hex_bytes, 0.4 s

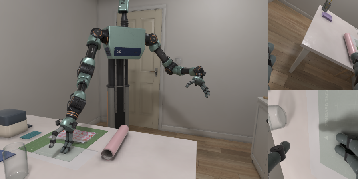R -354 413 766, -22 75 -62, 26 66 71, 78, tips 0 -49 146, 12 46 146, -12 46 147. L 429 201 1162, -32 47 -82, -91 -40 12, 126, tips 0 75 145, 12 -74 147, -12 -74 147. Camera 458, 0 17 99, 100 -1 0

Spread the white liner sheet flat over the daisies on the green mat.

A1A7F180B7FA80478656E80080080080080F8038008107FF800800800800800800000800800800800800800800800800
